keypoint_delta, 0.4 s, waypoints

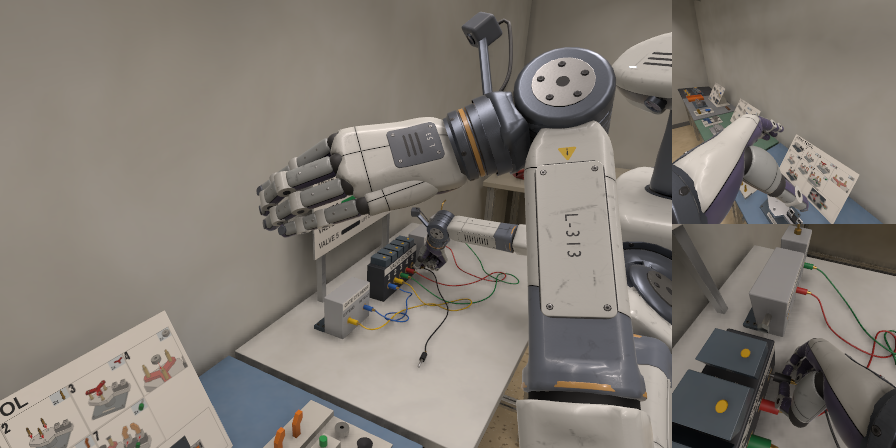R 256 737 1428, -51 86 5, 59 30 75, 1, tips 16 36 105, 18 58 108, 7 45 63, -10 43 56, -22 42 51. L -14 157 456, -52 66 54, 83 24 50, 96, tips 15 12 123, 21 -106 124, 4 -106 125, -13 -107 122, -28 -104 102. Base. Camera 773, 0 37 93, 100 1 0

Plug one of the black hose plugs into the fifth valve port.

R482500508502501503496498497t505521487i505479486m500500500r500500500l500500500 L496501503500500499500501499 B500500500
